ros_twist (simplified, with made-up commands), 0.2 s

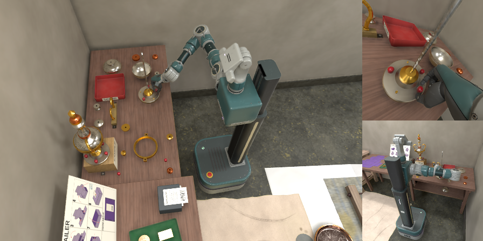R 422 -350 755, 12 9 -99, 60 -80 0, 15, tips 15 26 124, 15 67 126, 7 45 66, -10 42 59, -22 40 54. Base. Camera 458 756 2165, -9 -51 -86, -98 18 0

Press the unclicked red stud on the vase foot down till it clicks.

twist: {linear: {x: 0.001, y: 0.001, z: 0.006}, angular: {x: 0.00, y: 0.00, z: 0.00}}
gripper: {position: 0.013}
thumb: {thumb_x: -0.001, thumb_y: 0.006, thumb_z: 0.000}
index: {index_x: 0.001, index_y: -0.006, index_z: -0.005}
middle: {middle_x: -0.005, middle_y: 0.001, middle_z: 0.011}
ring: {ring_x: 0.000, ring_y: -0.011, ring_z: 0.002}
little: {little_x: 0.004, little_y: -0.004, little_z: 0.011}
cmd_vel: {linear: {x: 0.000, y: 0.000}, angular: {z: 0.00}}
